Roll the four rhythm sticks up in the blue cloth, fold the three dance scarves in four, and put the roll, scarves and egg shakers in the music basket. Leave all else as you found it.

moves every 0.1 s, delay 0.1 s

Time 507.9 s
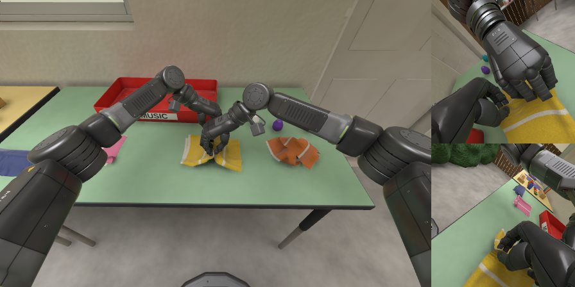C547 R500611343493600495400493496000t514541623i520556625m504555625r487553622l473553609e588568302 L498611367508600495401508493000t516458623i521443625m504444625r487447622l473446610e429571306 E500540

R504493500 L505493500r500501500l500501500
R502497500 L502497499t500490496i499508497m500504499r500501500
Lr500501500
R500500499l500499500 Li499509497r500501500l500501500
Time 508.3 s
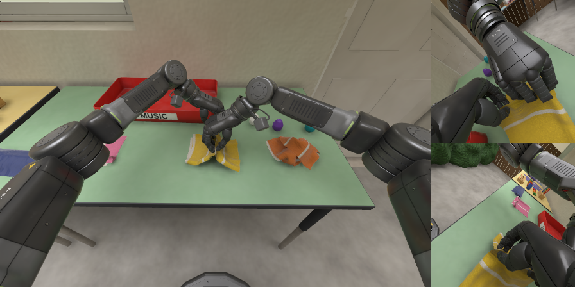C547 R501609343493600495400492496000t514541623i520556625m504555625r487552622l473553609e589567302 L499609367508600495401508493000t516459623i521443626m504444625r487448622l472446610e430570306 E500540

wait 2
Lt501489496
R500499499 L501499500
R501494500 L503494500500501500500
R503488501500501500500 L505488501
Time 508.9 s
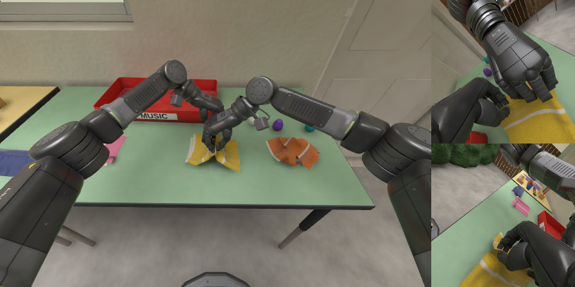C547 R501608343493600495400493496000t514541623i520556625m504555625r487552622l473552609e589567302 L500608367508600495401508493000t516459623i520443626m504445625r487449622l472447610e431570307 E500540

R505483501500502500500 L506483502500502499500
R505480502500502500500 L508480501500503499500
R505478502500502500500 L508478502
R505478502 L507478502501502500500
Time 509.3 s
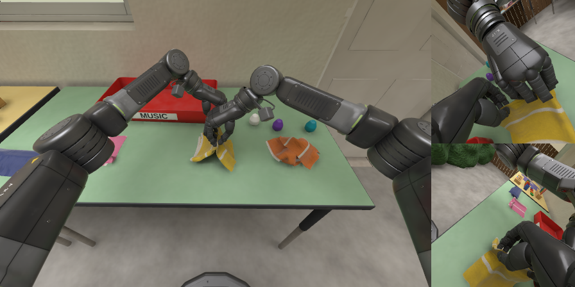C547 R503601344493600495400492498000t514541623i520556625m504555625r487552622l473552609e590564302 L502601368509599495400509496000t516459623i520443626m504445625r487449622l472447610e434567308 E500540

R505477502 L507478502e511482503
R505478502 L506478502
R506478502 L506478502
R506479501e501488500 L505480501
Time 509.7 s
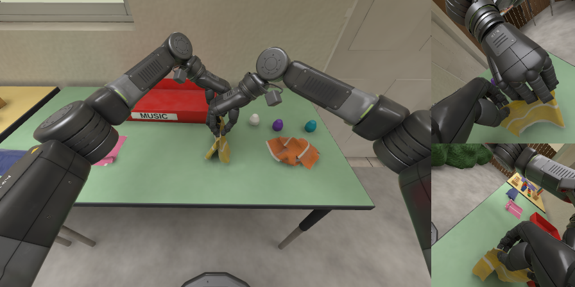C547 R505592345492600495400492499000t514541623i520556625m504555625r487552622l473552609e591560302 L505592370509600495400508498000t516459623i520443626m504445625r487449622l472447610e439560309 E500540

R504484501e501489500 L504484501
R502490500 L502489500
R501496500
hold
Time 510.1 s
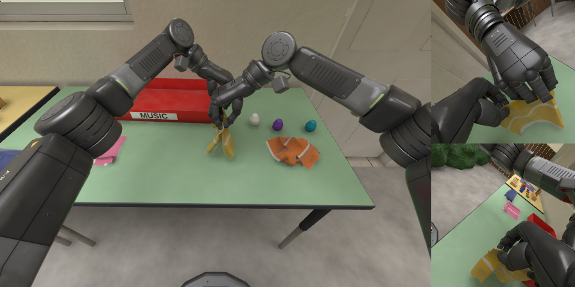C547 R507586346493600495400493499000t514541623i520556625m504555625r487552622l473552609e591556302 L506586370509600495400508498000t516459623i520443626m504445625r487449622l472447610e442556309 E500540

L500500499
hold
hold
hold
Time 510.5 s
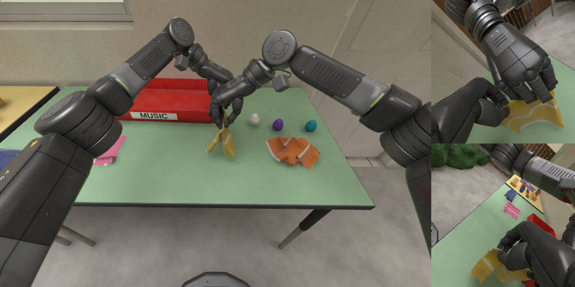C547 R507586346493600495400492499000t514541623i520556625m504555625r487552622l473552609e591556302 L506586370509600495400508498000t516459623i520443626m504445625r487449622l472447610e442555309 E500540

hold
hold
hold
hold
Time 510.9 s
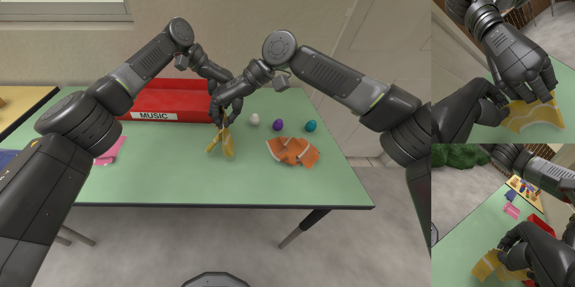C547 R507586346493600495400492499000t514541623i520556625m504555625r487552622l473552609e591556302 L507586370509600495400508498000t516459623i520443626m504445625r487449622l472447610e442555309 E500540

hold
R507500497500501498500 L507501497500500498500
R515501495500501495500 L515501495500501495500
R519502494500501493500 L519502493500502493500
R516504494500501491500 L517504493500502491500
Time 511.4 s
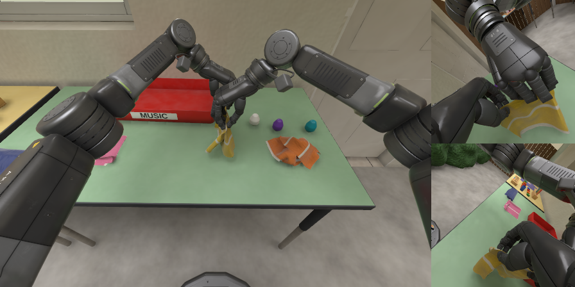C547 R511586345497600495400497500000t514541623i520556625m504555625r487552622l473552609e594555301 L511586369513599495401513498000t516459623i520443626m504445625r487449622l472447610e443558309 E500540

R508507496500501489500 L508507496500501489500
R500510498500501488500 L499511498499501488500
R491513499500501489500 L491513499500501489500
R487514499500500491500 L487515499500500491500
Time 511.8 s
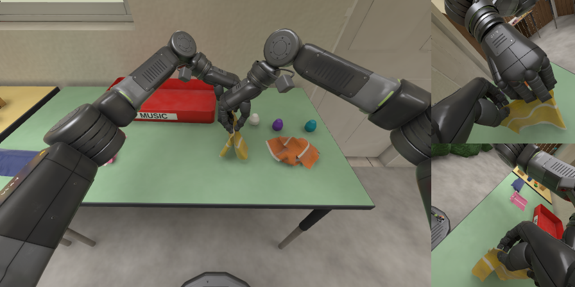C547 R514588344509599495400509501000t514541623i520556625m504555625r487552622l473552609e592552302 L514588368525597495403525500000t516459623i520443626m504445625r487449622l472447610e441563309 E500540

R482512499500500494500 L482513499
R478509499e481498507 L479509499500500498500
R475507499e481498506 L475506499
R474506499 L474506499
